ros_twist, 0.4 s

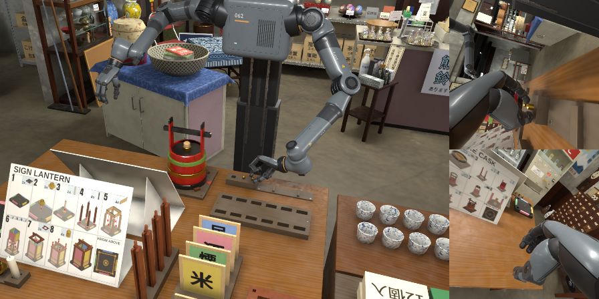R 364 -558 277, 0 0 -100, 94 -34 0, 38, tips 17 19 123, 26 74 125, 6 74 124, -13 40 67. L 405 101 50, 29 -59 -75, 66 69 -29, 7, tips 16 -30 123, 25 -64 125, 6 -44 75, -13 -41 67. Base. Camera 1661 328 938, -82 -23 -51, -29 96 4

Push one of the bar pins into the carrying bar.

right_twist: {linear: {x: 0.000, y: 0.000, z: 0.000}, angular: {x: 0.00, y: 0.00, z: 0.00}}
right_gripper: {position: 0.039}
right_thumb: {thumb_x: 0.000, thumb_y: 0.000, thumb_z: 0.000}
right_index: {index_x: 0.000, index_y: 0.000, index_z: 0.000}
right_middle: {middle_x: 0.000, middle_y: 0.000, middle_z: 0.000}
right_ring: {ring_x: 0.000, ring_y: 0.000, ring_z: 0.000}
left_twist: {linear: {x: 0.000, y: 0.001, z: 0.000}, angular: {x: 0.00, y: 0.00, z: 0.00}}
left_gripper: {position: 0.002}
left_thumb: {thumb_x: 0.000, thumb_y: -0.011, thumb_z: -0.001}
left_index: {index_x: 0.000, index_y: 0.009, index_z: 0.000}
left_middle: {middle_x: 0.000, middle_y: 0.000, middle_z: 0.000}
left_ring: {ring_x: 0.000, ring_y: 0.000, ring_z: 0.000}
cmd_vel: {linear: {x: 0.000, y: 0.000}, angular: {z: 0.000}}
